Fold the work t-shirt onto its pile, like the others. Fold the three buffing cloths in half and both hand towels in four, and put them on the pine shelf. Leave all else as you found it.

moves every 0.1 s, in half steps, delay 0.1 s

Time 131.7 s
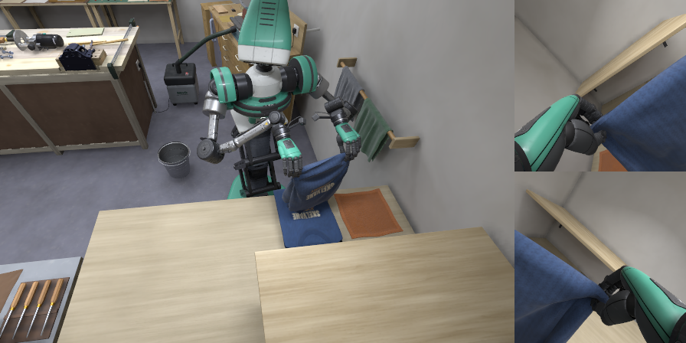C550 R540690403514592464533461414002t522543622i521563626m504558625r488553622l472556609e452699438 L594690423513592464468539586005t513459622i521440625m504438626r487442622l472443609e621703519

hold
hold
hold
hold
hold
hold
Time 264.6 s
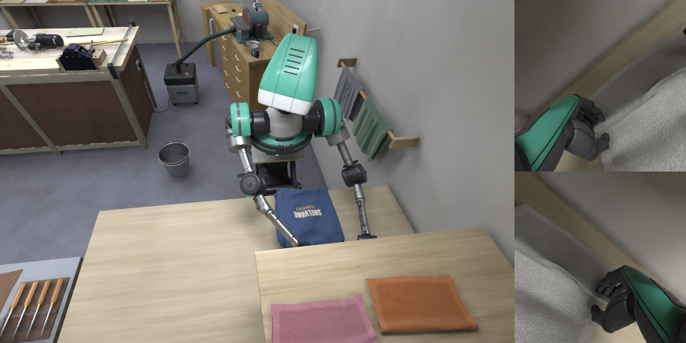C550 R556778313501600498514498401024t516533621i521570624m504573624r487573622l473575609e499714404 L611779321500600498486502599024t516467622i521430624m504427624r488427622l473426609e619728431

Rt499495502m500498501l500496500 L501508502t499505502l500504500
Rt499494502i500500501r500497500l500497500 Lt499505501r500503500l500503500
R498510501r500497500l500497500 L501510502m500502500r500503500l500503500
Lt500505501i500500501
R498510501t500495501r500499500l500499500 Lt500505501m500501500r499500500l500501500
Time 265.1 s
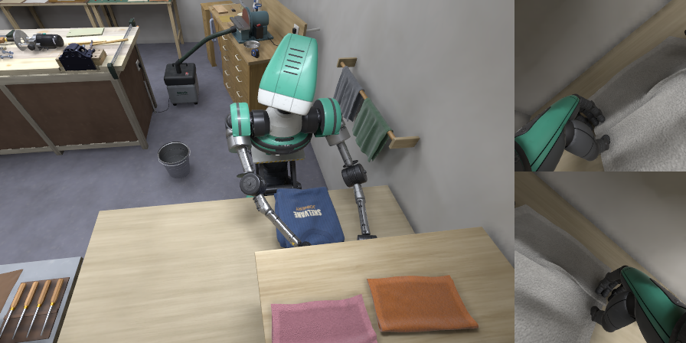C550 R556778313501600497515497401025t515531623i521569625m504571625r487567622l472569610e499714404 L611779321500600497485503599025t515470623i521431625m504430625r488434622l473432609e619728431

Rt500492501i500503500m500502500r500504500l500504500 Lt500507502i500497501m500498501r500495500l500496500
Rt500489501i500505500m500504500r500509500l500509500 Lt500510501i500495500m500495500r500490500l500491500
R498508501t500489501i500506500m500504500r500510500l500509500 Lt500510501i500494500m500495500r500490500l500490500
Rt500489501i500505500m500504500 Lt500511501i500495500m500495500
Rt500490501i500504500m500503500 Lt500510501i500496500
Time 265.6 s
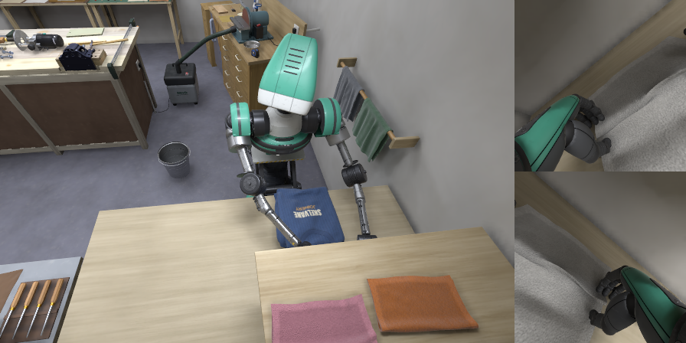C550 R556778313501600498515497401035t515524623i521574625m504574625r487575622l472576610e499714404 L611779321500600497486503599034t515476623i521426625m504426625r487425622l472424609e619728431

Rt500491501m500503501 Lt500510501i500497500m500497501
Rt500492501i501502501 L501510502t500509501
Rt500499501r500496500l500497500 Lt500502501i500499500m500499500r500504500l500504500
Rt501509499i500496500m500498500r500495500l500496500 Lt501492500i500504500m500502500r500505500l500505500
Rt501519496i499491498m500495499 L501510502t501483497i500509499m500504499
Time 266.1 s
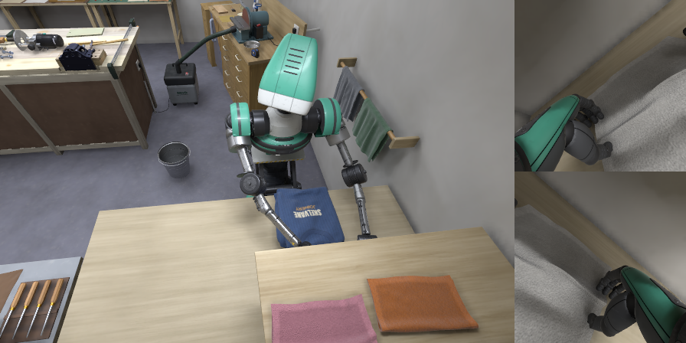C550 R556777313501600498515498401043t515519624i521577626m504577625r487574622l472576610e499713404 L611779321500600498485502599042t515481624i521423625m504423625r487426622l472424609e619728431

Rt502525493i499487497m500493498 Lt502475494i500513498m500507499
Rt502524493i500487497m500492498r500498500l500498500 Lt502476492i500513497m500508498r500503500l500502500
Rt501513496r500496500l500496500 Lt501487496i500509498r500504500l500504500
R498506501t500502501i500495500m500497501r500495500l500495500 Lt500499501i500504500m500503500r500505500l500505500
R498508501t499495503i500498500r500495500l500495500 Lt499505503i500501501m500501501r500504500l500504500
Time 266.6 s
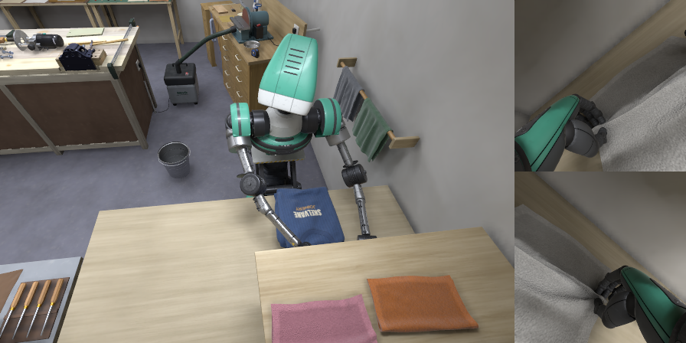C550 R556778313501600498515497401006t517545618i521565623m504567623r487569622l472571610e499714404 L610779321500600498486502599008t517457619i521436623m504433623r487432622l472430609e619728431

Rt499492504i500499501r500496500l500496500 L501508502t499507503i500500501r500503500l500503500
Rt499492503i500500501r500497500l500497500 L503510501t499507503m500501501r500503500l500503500
Rt499493503m500500501r500498500l500498500 Lt499506502i500499501r500503500l500503500
Rt499494502i500501501r500498500l500498500 Lt500505502
Rt499494502r500499500l500499500 Li500498501m500500501
Rt499492502i500502501m500501501r500502500l500502500 Lt500507502i500497501m500499501r500497500l500497500
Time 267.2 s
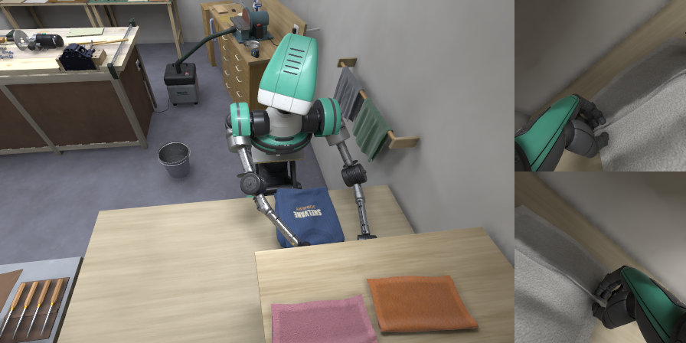C550 R556778313501600497515497401014t516537622i521565625m504567625r487563622l472565610e500714404 L610779321500600497486503599015t515465623i521436625m504434625r487438622l472435609e619728431

Rt499489502i500503501m500502501r500505500l500505500 Lt500509502i500496501m500498501r500494500l500494500
Rt499489502i500504501r500506500l500506500 Lt500510501r500494500l500494500
Rt500489501i500504500 Lt500510501i500496500m500498500
Rt500489501i500504500 Lt500509501i500496500m500498500
R498510501t500490501i500504500m500502500 Lt500508501
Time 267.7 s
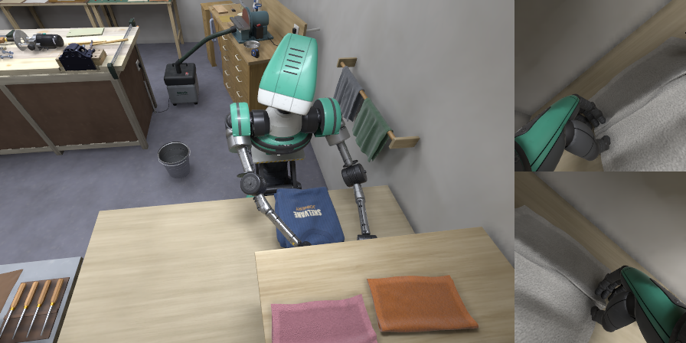C550 R556778313501600497515497401022t515530623i521567625m504567625r487569622l472571610e500713404 L611779321500600497486503599023t515471624i521433625m504433625r487431622l472429609e619728431

Rt500490502 L501510502t500508501i500497501m499498501
Rt500499501i500499500m499500500r500496500l501496500 Lt500502500i500499500r500504500l500504500
R497510499t501510499i500494499m500497500r500494500l501494500 Lt501492499i500504500m500502500r500505500l500505500
Rt502521494i500488497m500494498 Lt502483496i500508498m500504499
Rt503526491i500486496m501492498 Lt503475492i500513497m501507498
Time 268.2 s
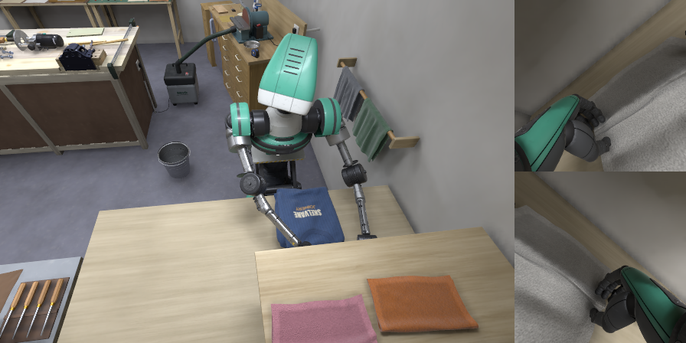C550 R556778313501600498515498401021t515530623i521566625m504567625r487565622l473567610e499714404 L610779322500600497486503599023t515471623i521433625m504432625r487435622l472433609e619728431

R499506498t502520492i499488497m500493498r500497500l500497500 Lt502477491i499513496m500507498r500502500l500502500
R500506500t501511496i499492498 Lt501485494r500502500
Rt501508497m500497500r500497500l500497500 Lt500490497i500509498m500505499r500503500l500503500
R498508501t500505499i500494499r500497500l500497500 Lt500493498i500508498m500504499
Rt500501501i500496500m500499501r500497500l500497500 L503510501t500496499i500506499r500503500l501503500
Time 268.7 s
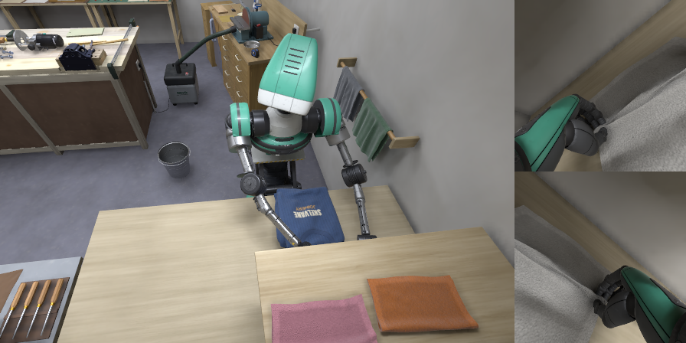C550 R556778313501600497515497401002t516543620i520560624m504560623r487560622l473562610e500714404 L610779321500600497486503599005t517457620i521438624m504437624r487438622l472436609e619728431

Rt500497502i500498500 Lt499499500i500505499m500503500
R497510499t500500501i500497500m500498501r500498500l500498500 Lt499497499i500506499m500504500
Rt500499501r500498500l500498500 Lt499495499r500501500l500501500
Rt500505499i500495499m500497500r500498500 Lt500487495i500510497m501506498r500501500l500501500
Rt501508497i500493498m500496499r500498500l500498500 Lt501483493i499512496m501507498
R498510501t502516493i500489496m500494498 Lt501482491i499514495m500508497r500502500l500502500
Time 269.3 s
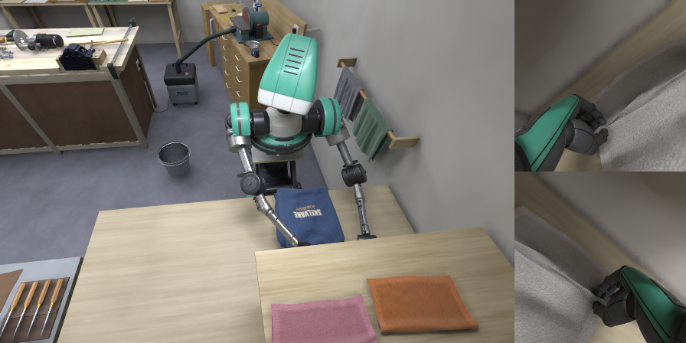C550 R556778313501600497515497401003t516541622i520559625m504559625r487556622l473558610e500713404 L610779321500600497486503599004t517457621i521439625m504438625r487441622l473439609e619728431

Rt502520491i500486495m500493497r500498500l500498500 Lt501482491m500508497
Rt502520491 Lt501482491
Ri499486495
Rt502520490m501493497l500499500 Lt501482491i500515495m501508497
Ri499485494r500499500 Lr500501500
Rt502521490 Lt501481491l500501500
Lm500509497
hold
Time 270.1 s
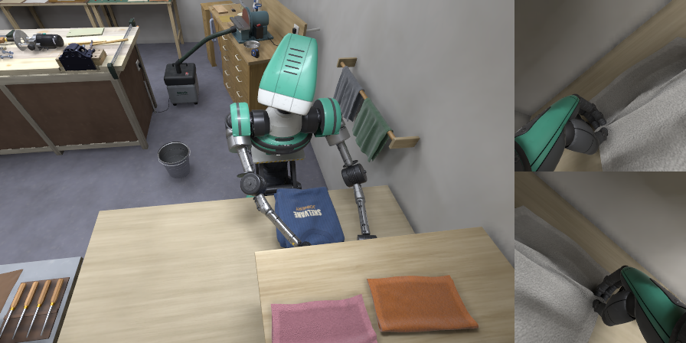C550 R556778313501600497514497401000t517543622i522558625m504557624r487553622l472555610e500714404 L610779321500600497486503599003t517457621i521439625m504439625r487444622l473442609e619728431

Rl500499500
Li499515495
R498504501 L502504503
R499492503 L502492503t501480491r500501500
R499476506e470496491 L503474508i500516495l500501500
R496458512498500501500m500492497e455494486 L500452514i500516494m501509496
R493446522r500499500 L495442522497500499500t501479490r500501500l500501500
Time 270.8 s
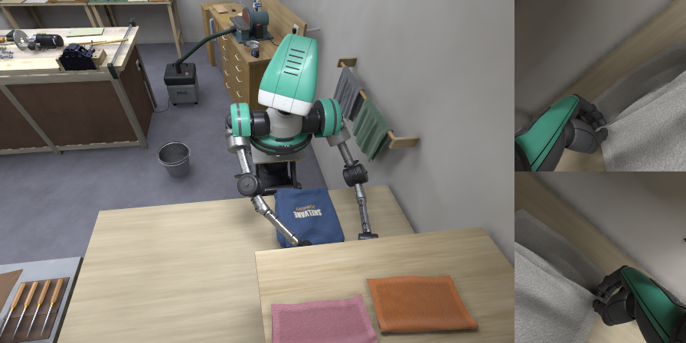C550 R556774314500600497514497401000t517543622i522558625m504557624r487553622l472554610e496714403 L611775322500600498485502599002t517457622i521439626m504440625r487445622l472443609e620728432

R491444530497500499500 L493442529i499517494l500501500
R491448534496500501500i498484494 L490448533497500499500
R488452537496500501500 L489452534496500501500
R485454539496500498500 L486454538494500499500m500509497r500501500
R480454539494502499500t502522490 L483456540494502499500t501478489l500501500
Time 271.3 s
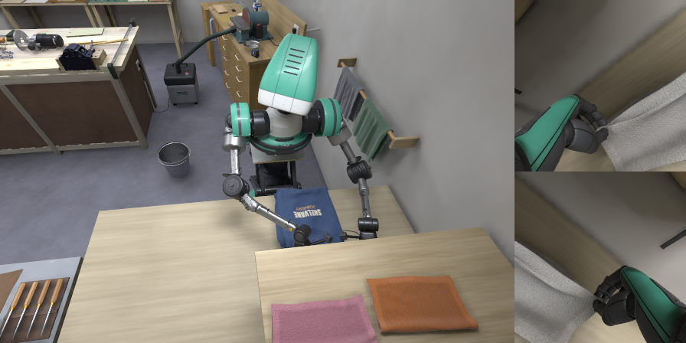C550 R553760322501600493514493401000t516543622i520558625m504555624r487552622l472554610e481714401 L608760330501600493485507599002t518457622i521440626m504440625r487446622l472444609e627729438

R478454539496502501500l500499500 L478456539494502499500
R476456540496500501500r500499500 L473458539494500499500i499517493m500509496
R473458539494500499500i500483494m501492497 L470460539494500499500
R469458537494500499500 L470458534494502499500
R466458532493500500500t502522489 L466458532494502499500m501509496
